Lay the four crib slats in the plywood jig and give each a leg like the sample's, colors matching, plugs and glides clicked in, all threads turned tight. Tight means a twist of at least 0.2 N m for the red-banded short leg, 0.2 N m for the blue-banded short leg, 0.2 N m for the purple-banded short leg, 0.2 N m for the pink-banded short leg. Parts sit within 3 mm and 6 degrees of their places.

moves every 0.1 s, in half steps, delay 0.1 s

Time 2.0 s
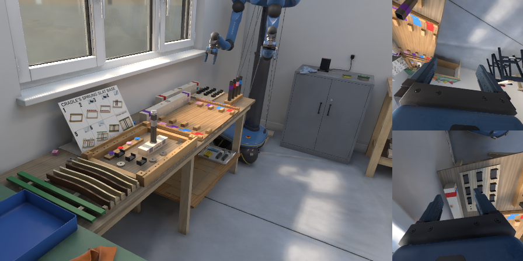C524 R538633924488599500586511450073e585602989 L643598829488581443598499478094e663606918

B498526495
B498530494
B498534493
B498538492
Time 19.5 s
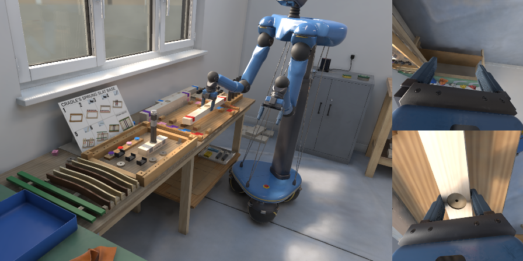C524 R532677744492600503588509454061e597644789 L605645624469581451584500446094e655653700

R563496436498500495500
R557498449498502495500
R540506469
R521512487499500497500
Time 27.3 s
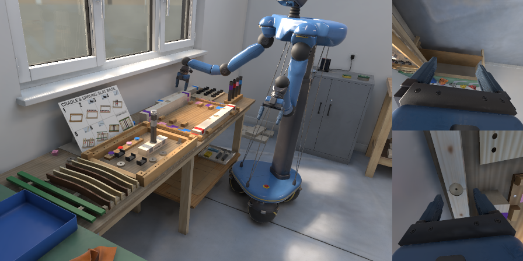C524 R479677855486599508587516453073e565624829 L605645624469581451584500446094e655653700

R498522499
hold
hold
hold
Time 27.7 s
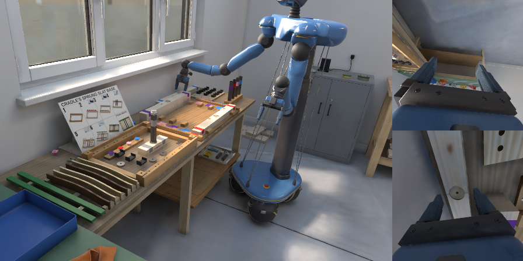C524 R479682856485599509586517452073e564624830 L605645624469581451584500446094e655653700

hold
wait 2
R497512501
R495526502
R495532502
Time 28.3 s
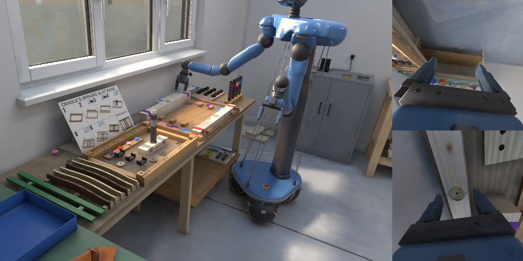C524 R478684855485599509586517452073e564624830 L605645624469581451584500446094e655653700

R495532502
R495528502
R496522500500498500500
R497512501
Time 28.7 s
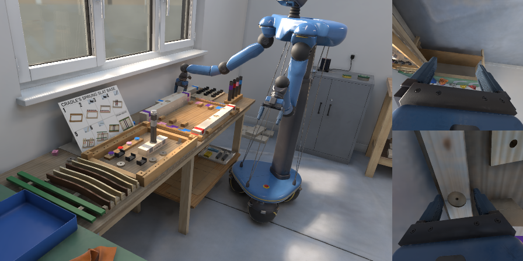C524 R477690856485599509586517452073e562622830 L605645624469581451584500446094e655653700

R500504500
hold
R500500500500500500460
R500498500500500500460
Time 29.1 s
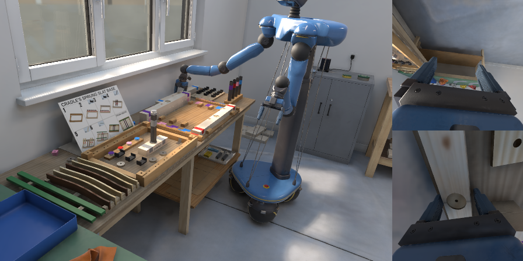C524 R477692856485599508586517453073e562621830 L605645624469581451584500446094e655653700

R500498500500500500460
hold
R500498500500500500460
R500498500500500500490
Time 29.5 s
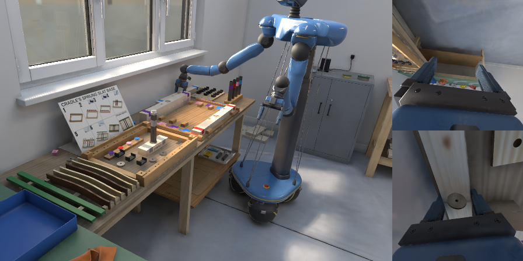C524 R477692856486599508586517453061e562621831 L605645624469581451584500446094e655653700

R500498500500500500490
R500498500499500502490
hold
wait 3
R500488500
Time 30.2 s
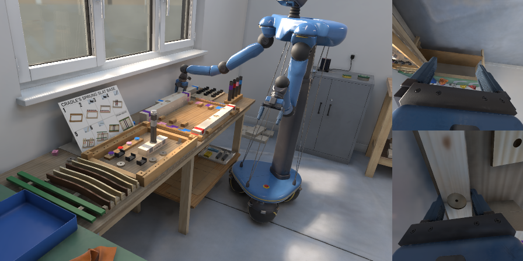C524 R477692856485599508586517453061e562621831 L605645624469581451584500446094e655653700

R500472500
R498444490
R500422476501500503490
R501414459502500501490
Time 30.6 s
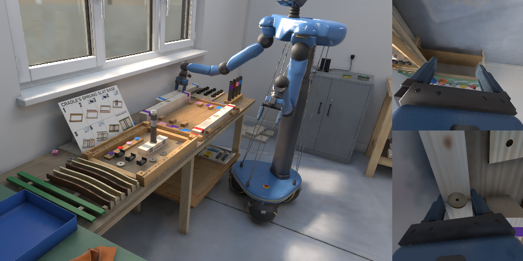C524 R477686855485599508586517452059e563622830 L605645624469581451584500446094e655653700

R503420447500500500490
R513432429498500499500
R524452415497498497500
R532472407497496497500
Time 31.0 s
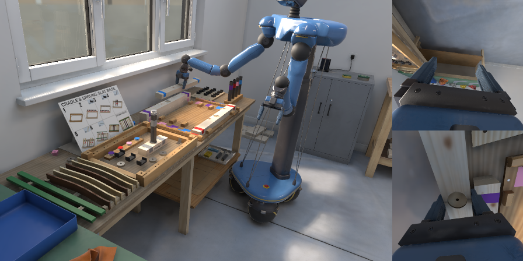C524 R478670844485599508586517452059e564625824 L605645624469581451584500446094e655653700

R536482407497496497500
R537490405497496497500
R537494405497496497500
R539502406497494497500
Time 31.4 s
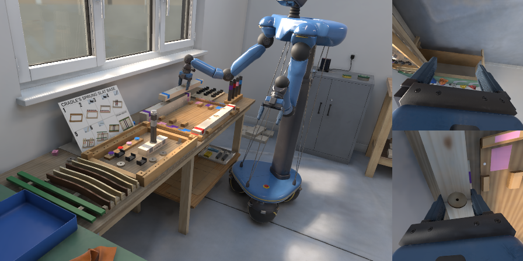C524 R486666821488599506588513454058e569631816 L605645624469581451584500446094e655653700

R538506408
R536514407496494498500
R536520407
R539520410496498498500
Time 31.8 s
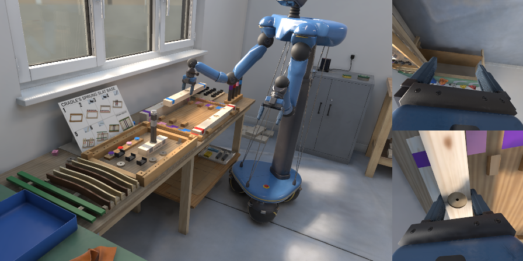C524 R494669800489599503590511457058e575636807 L605645624469581451584500446094e655653700

R540518413
R545512413499500497500
R547506412499500497500
R547500413499500497500
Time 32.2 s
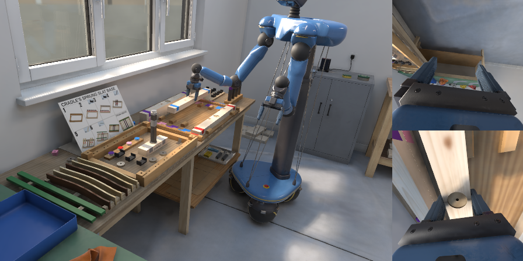C524 R502674783490600502589510456058e582639800 L605645624469581451584500446094e655653700

R547496413499500497500
R549496412500502496500
R549496412
R548496414499500497500
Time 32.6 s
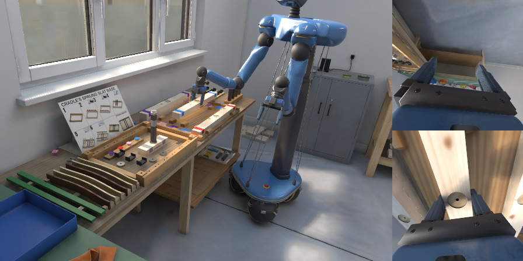C524 R513674763493600502589507454058e586640793 L605645624469581451584500446094e655653700

R549498417499502497500
R545504428499502497500
R538510442499500497500
R525516467
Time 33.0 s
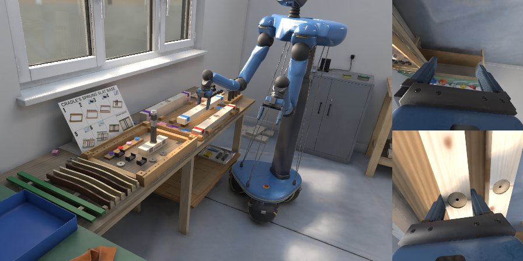C524 R524676744495600502588505453058e590640786 L605645624469581451584500446094e655653700

R512520488
R503514499501500498500
R500502500
hold
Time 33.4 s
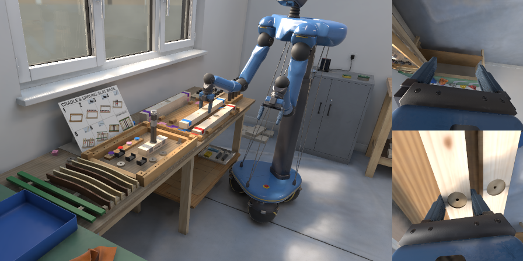C524 R527680741496600502588504453058e592641785 L605645624469581451584500446094e655653700

hold
hold
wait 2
R502510501499500502500
R502524501500498504500
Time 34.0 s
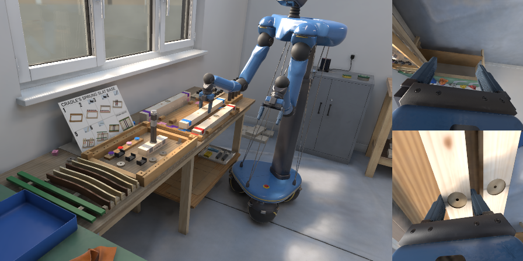C524 R526680740496600502588504453058e591640785 L605645624469581451584500446094e655653700

R502528501
R500522500
R500518500
R502512501
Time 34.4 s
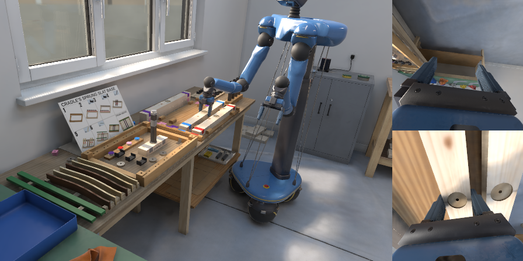C524 R527686740495600503588506453058e593642786 L605645624469581451584500446094e655653700

R502504501
hold
hold
R502504501502500501510
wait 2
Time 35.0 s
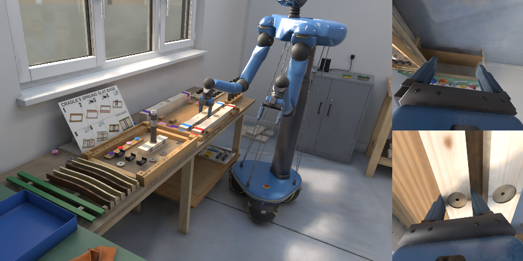C524 R527688740494600502588506453058e593642786 L605645624469581451584500446094e655653700

hold
R500500500500500500500
hold
hold
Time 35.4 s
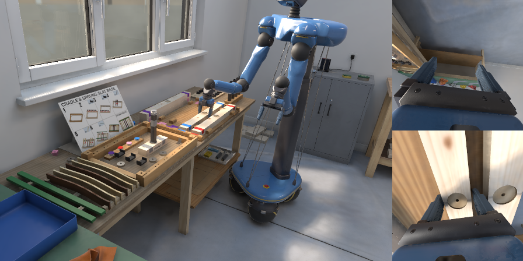C524 R527688740494600502588506453068e594642786 L605645624469581451584500446094e655653700

R500488500
R500478500
R500470500
R498466504500500500505
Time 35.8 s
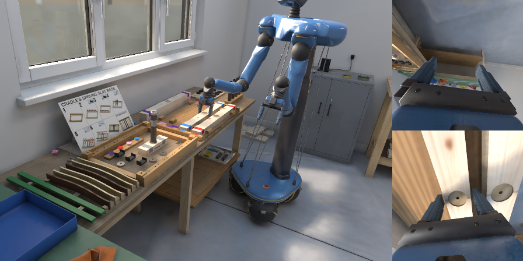C524 R527685741494600502588506453068e593642786 L605645624469581451584500446094e655653700

R491464520
R484466541501500498500
R470474570499500497500
R459484593499500497500
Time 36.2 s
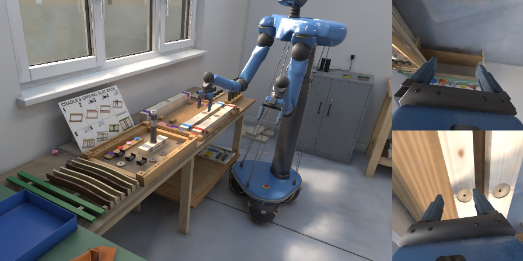C524 R524678747495600502588506454073e592641787 L605645624469581451584500446094e655653700

R454492606
R453496608
R455496603499500497500
R462496588
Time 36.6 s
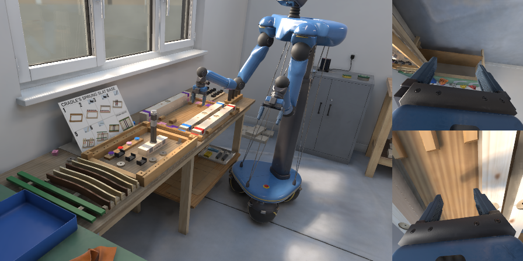C524 R514676770496600501588504453073e588642795 L605645624469581451584500446094e655653700

R472496564
R482496542
R491498520
R498500505
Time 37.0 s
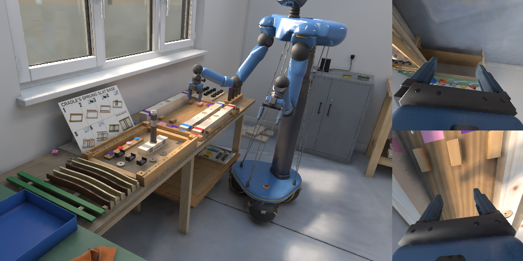C524 R508675783497600501588503453073e584641801 L605645624469581451584500446094e655653700

hold
hold
R500494500 L500494500
R500480500e500482500 L500482500e500482500
R500466500e500464500 L500466500e501464503
